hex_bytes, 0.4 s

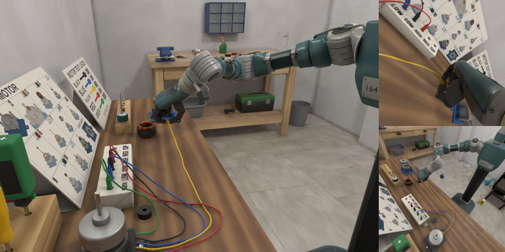R -74 309 765, -8 94 33, -99 -5 -12, 1, tips 18 35 106, 18 58 107, 7 44 66, -10 41 58, -21 40 53. Base. Camera 1222, 0 38 92, 100 1 0

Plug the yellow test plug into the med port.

93AAE26CE815B8F8EDFEB80781B7F380B7E87F680080D7ED8008008007FB80B7E9800800800
